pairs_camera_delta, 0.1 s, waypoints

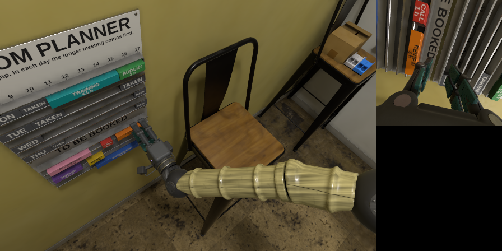R -166 13 783, -60 -71 37, 11 -53 -84, 40. Base. Camera 1633, 11 -54 -84

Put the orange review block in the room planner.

position x=-16 y=+32 z=+50 rotation rx=-0.4 ry=+0.3 rz=-0.5 | base forward=-1 left=+0 turn_left=+0.0
